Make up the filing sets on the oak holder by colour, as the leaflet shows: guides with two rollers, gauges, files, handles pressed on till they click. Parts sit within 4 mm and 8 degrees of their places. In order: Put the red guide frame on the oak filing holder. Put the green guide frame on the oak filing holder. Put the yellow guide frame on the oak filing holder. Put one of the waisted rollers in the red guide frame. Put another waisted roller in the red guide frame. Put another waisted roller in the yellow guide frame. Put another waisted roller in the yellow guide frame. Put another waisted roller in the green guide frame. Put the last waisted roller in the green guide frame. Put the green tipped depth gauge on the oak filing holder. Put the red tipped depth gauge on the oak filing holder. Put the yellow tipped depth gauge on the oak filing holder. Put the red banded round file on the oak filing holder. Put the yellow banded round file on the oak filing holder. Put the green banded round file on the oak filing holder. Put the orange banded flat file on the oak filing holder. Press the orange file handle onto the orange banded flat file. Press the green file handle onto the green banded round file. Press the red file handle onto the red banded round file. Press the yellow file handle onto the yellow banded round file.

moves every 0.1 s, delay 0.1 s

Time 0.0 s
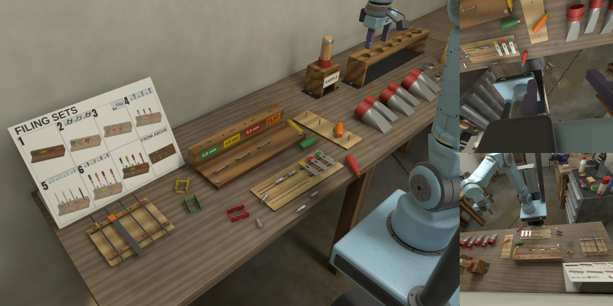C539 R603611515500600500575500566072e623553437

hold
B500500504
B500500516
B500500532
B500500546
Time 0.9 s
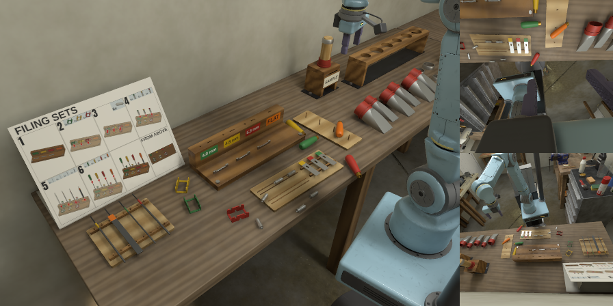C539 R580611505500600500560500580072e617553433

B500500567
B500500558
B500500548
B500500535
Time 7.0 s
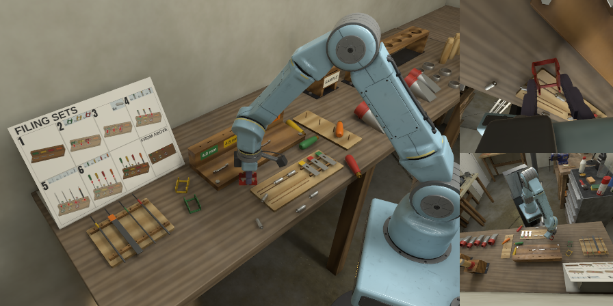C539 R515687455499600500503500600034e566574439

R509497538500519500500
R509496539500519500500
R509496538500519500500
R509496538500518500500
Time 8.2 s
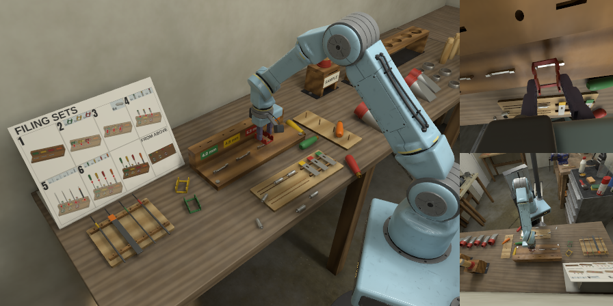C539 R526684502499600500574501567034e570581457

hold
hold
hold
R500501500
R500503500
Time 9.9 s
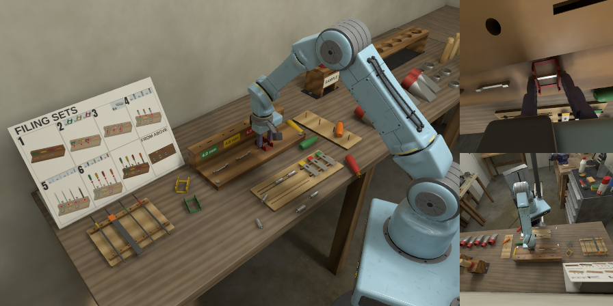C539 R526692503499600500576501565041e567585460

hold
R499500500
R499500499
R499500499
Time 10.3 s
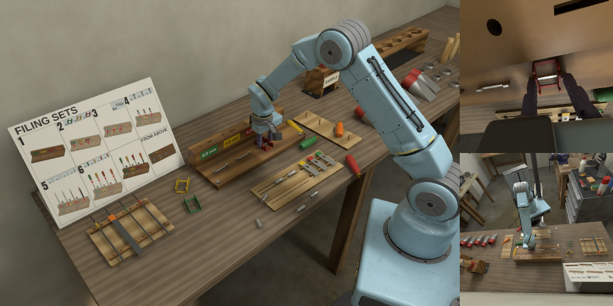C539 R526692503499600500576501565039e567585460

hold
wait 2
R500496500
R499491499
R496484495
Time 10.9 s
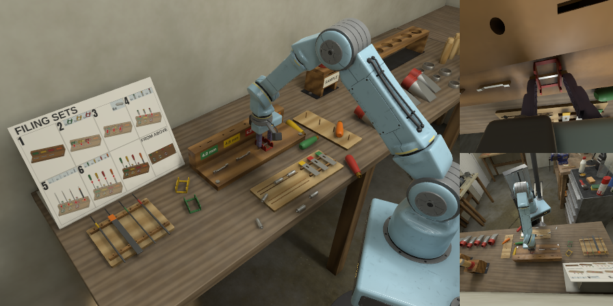C539 R526691502499600500576501565039e567584459

R491480490500501500503
R481484480500503500500
R472493469500504500500
R466500462500505500500
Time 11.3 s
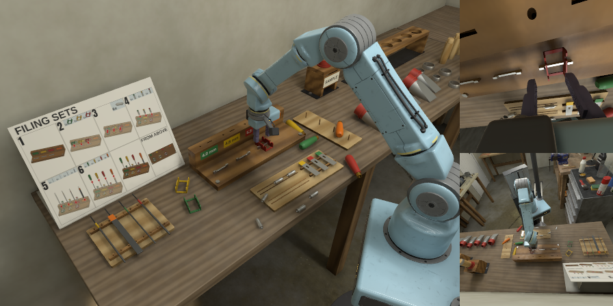C539 R522684498499600500577501563042e567581454

R464501461500505500500
R463502460500505500500
R464503460500505500500
R463503460500506500500
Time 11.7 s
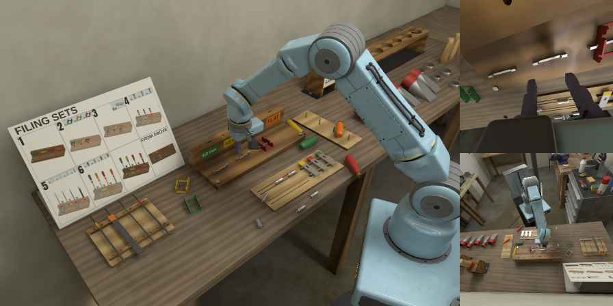C539 R507684481499600500582501557042e559582444

R463503460500506500500
R464503461500505500500
R464503460500505500500
R464503460499505500500
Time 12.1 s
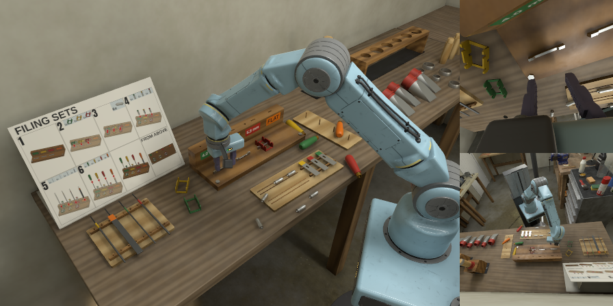C539 R491686463500600500587500550042e550587433

R463503460499505500500
R464503461500505500500
R467505464500504500500
R478509476500503500500
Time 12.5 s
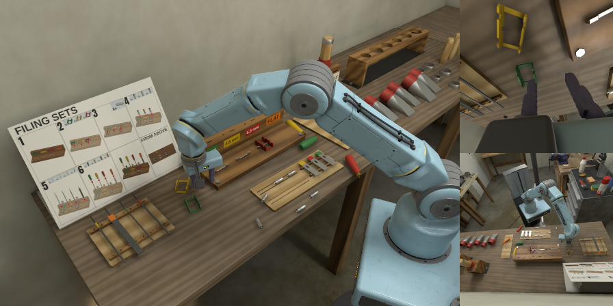C539 R475687445500600500590500543042e542595423

R489513488
R496509496500501501500
hold
hold
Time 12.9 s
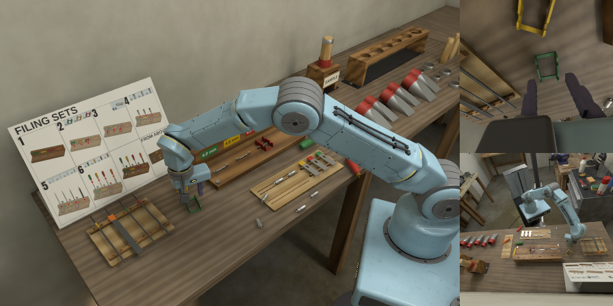C539 R469691438500600500592500540042e537601419

hold
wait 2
R500503501
R500506501
R501511500
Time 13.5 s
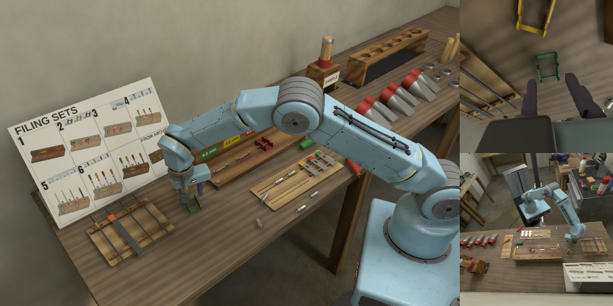C539 R469691439500600500592500540042e537601419

R502514500
R502512501
R502506501
R502502500
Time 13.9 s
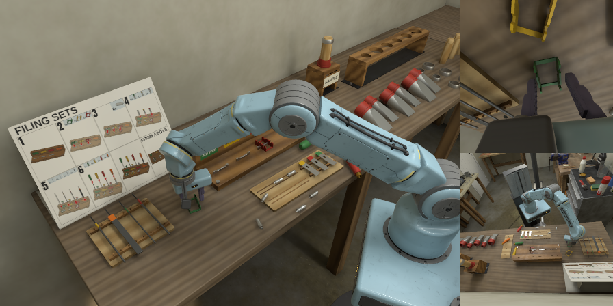C539 R469696439500600500592500540042e536603419

hold
hold
R500500500500500500460
R500500500500500500460
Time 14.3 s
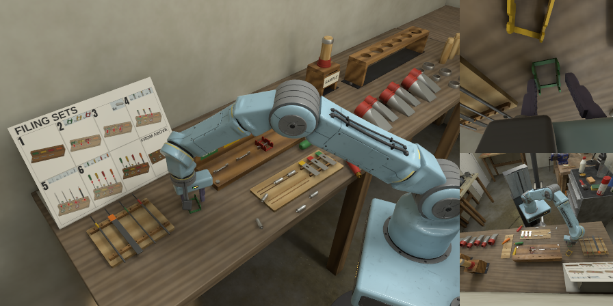C539 R470697439500600500592500540042e536603419

R500500500500500500460
hold
hold
hold
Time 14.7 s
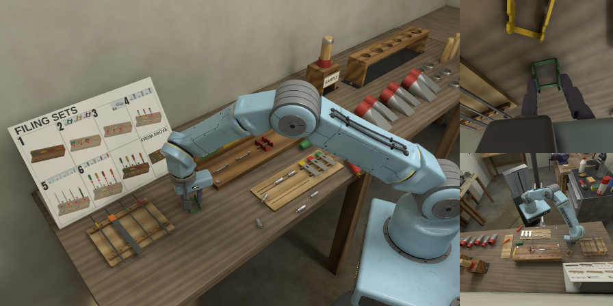C539 R470697439500600500592500540034e536603419

R501491502500499500500
R503482506500498500500
R509479514500496500500
R515482523500494500500
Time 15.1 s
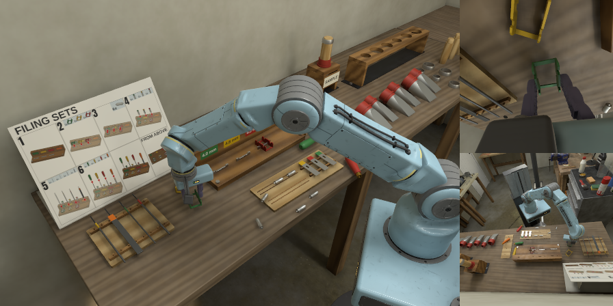C539 R471692441500600500591501542034e538600420

R520486532500492500500
R524490537500491500500
R526492539500490500500
R526492539500490500500
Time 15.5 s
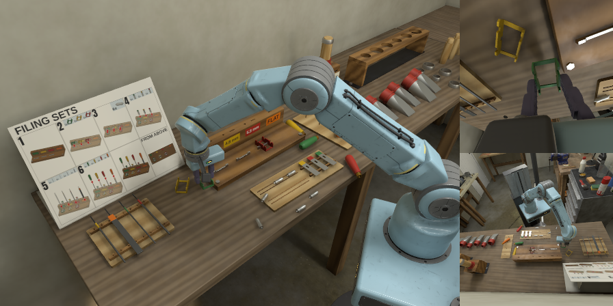C539 R480687455499600500585501553034e544593428

R524493537500491500500
R521497534500492499500
R514503522500495499500
R506508509500497500500
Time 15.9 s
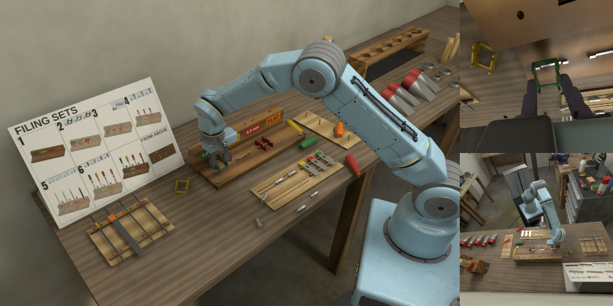C539 R490684471500600500577501564034e550589438

R502506502
R501502501
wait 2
R500501500
R500503500
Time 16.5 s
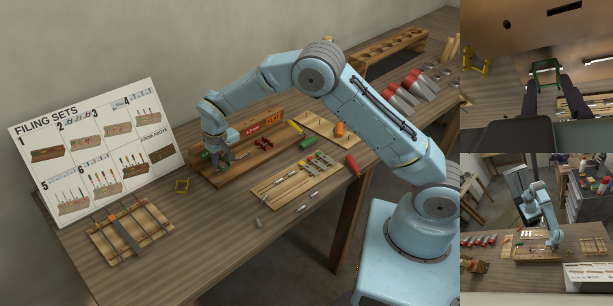C539 R491687472499600500576501565034e550590440

R500506500
R500508500
R499509500
R500508500
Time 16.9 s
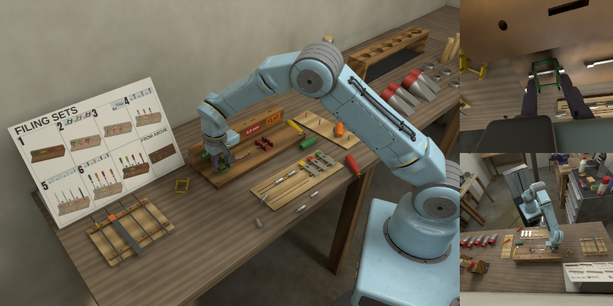C539 R491689472499600500576501565034e549591440

R500506500
R500504500
hold
hold
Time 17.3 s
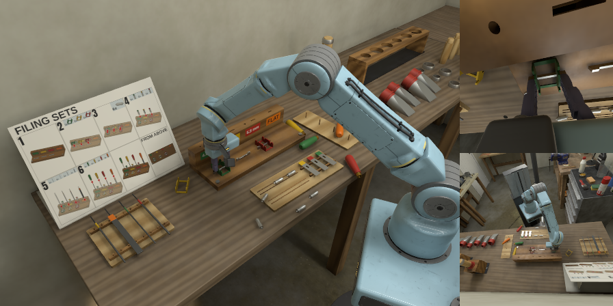C539 R490692472499600500576501565034e548592441

R500500500
hold
R500500500500500500510
R500500500500500500505
hold
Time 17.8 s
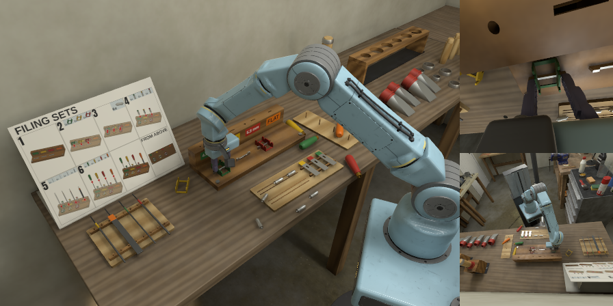C539 R490692472499600500576501565041e548592441

hold
hold
R499500499
hold
R499500499
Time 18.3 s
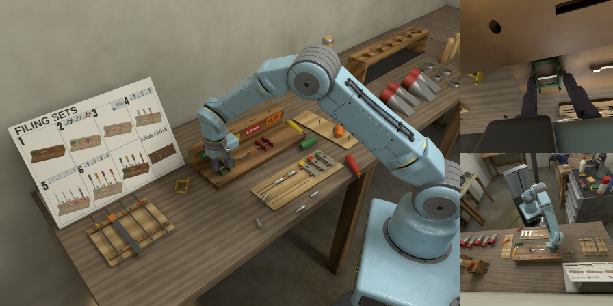C539 R490692471499600500576501565039e548592441

hold
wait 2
R500497500
R500493500
R498485499500501500500
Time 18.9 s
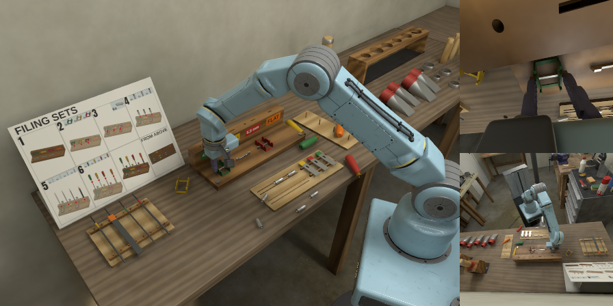C539 R490691471500600500576501565039e548592441

R496481498500503500503
R490484497500507500500
R484491495500511500500
R479498493500515500500
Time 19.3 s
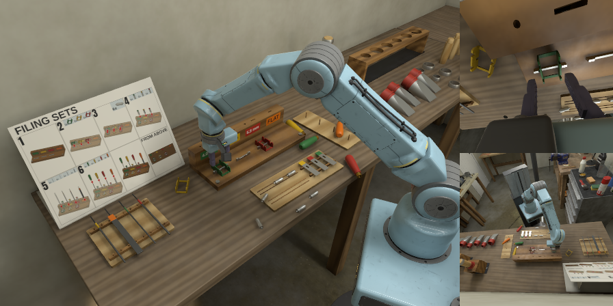C539 R488685470499600500579501561042e549590438

R477502492500516500500
R476504492500517500500
R476504492500517500500
R477503492500517500500
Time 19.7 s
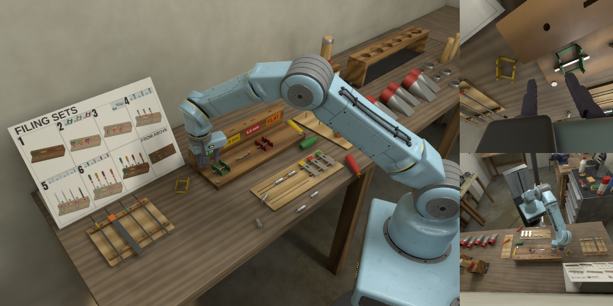C539 R478685467500600500592500540042e543597435

R476503492500517500500
R475503492500517500500
R476504493500517500500
R478505493500516500500
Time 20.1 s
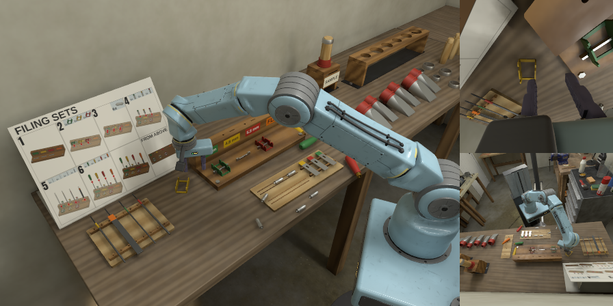C539 R468686464500600500599500515042e536606431

R480507493500514501500
R486510496500509501500
R494511498500504500500
R498507500
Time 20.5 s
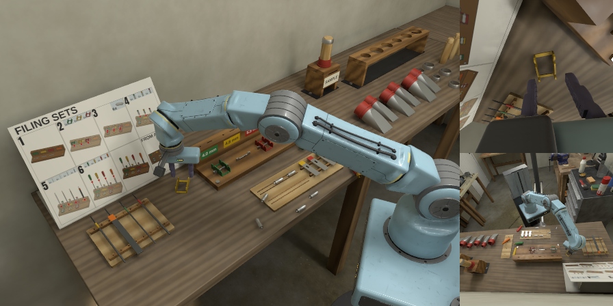C539 R460689461500600500600500495042e532616430

hold
R500500500
hold
R500501500
R500503500
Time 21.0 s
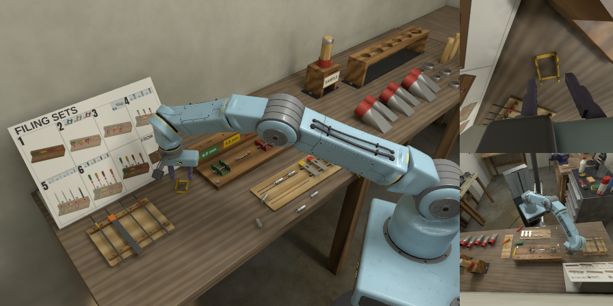C539 R459691461500600500600500494042e531617430

R501506500
R501511500
R502514500
R502511500
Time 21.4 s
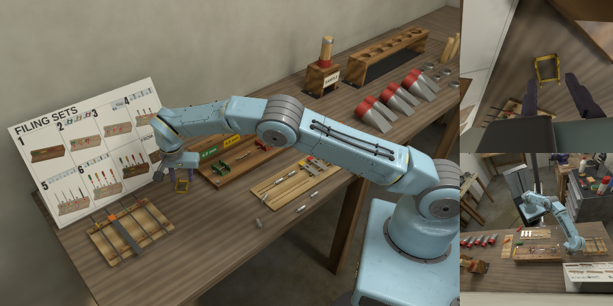C539 R459693461500600500600500494042e531618430

R502506500
hold
hold
hold
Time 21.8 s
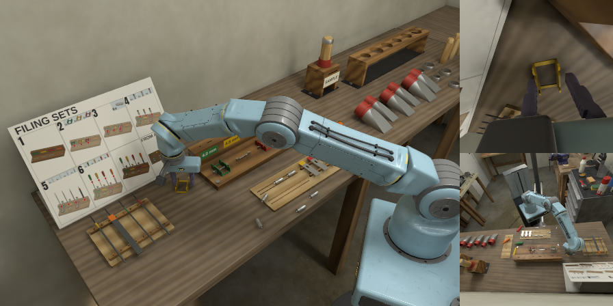C539 R460697461500600500600500494042e530619430

R500500500500500500460
R500500500500500500460
R500500500500500500460
R500500500500500500465
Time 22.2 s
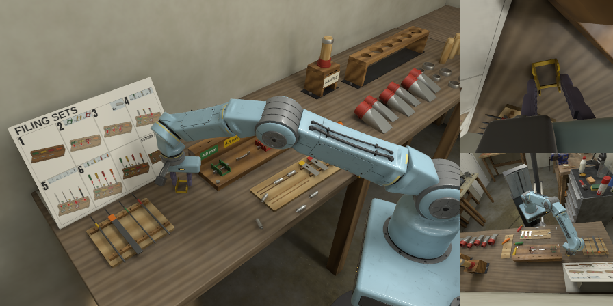C539 R460697461500600500600500494035e530619430

hold
hold
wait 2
R500489500
R500477500
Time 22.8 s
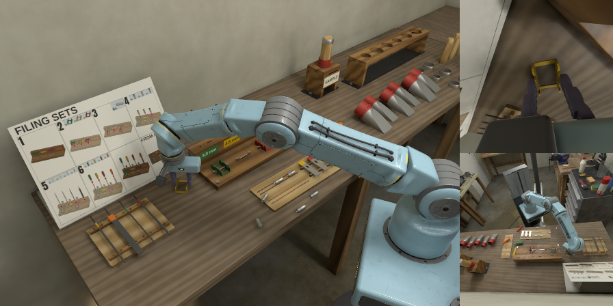C539 R460697461500600500600500494034e530619430

R500467500
R501466500
R503466501500499500500
R507467503500497500500
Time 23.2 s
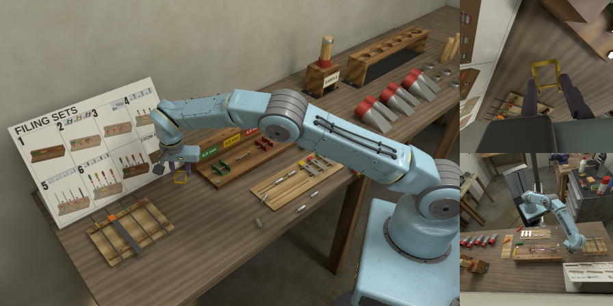C539 R460685461500600500600500494034e533613430

R515470508500493500500
R522474512500490500500
R530479517500487500500
R536482520500484499500
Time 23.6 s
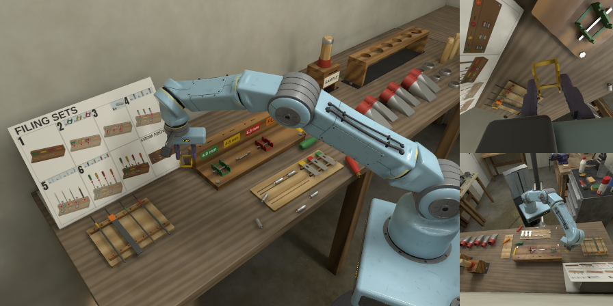C539 R466672464499600500600501504034e538602430

R539485521500482499500
R538489520500482500500
R539495521500482500500
R539501522500483499500
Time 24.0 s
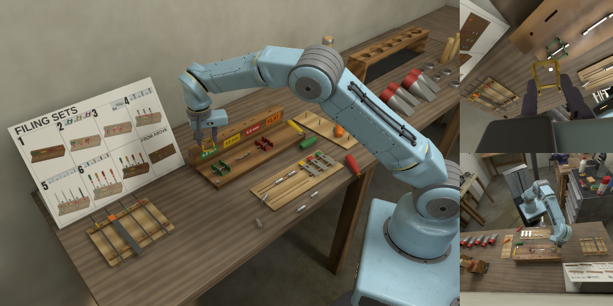C539 R482665473499600500596501529034e549588435

R538508521500483499500
R537512520500483500500
R535515518500485500500
R529519516500487500500
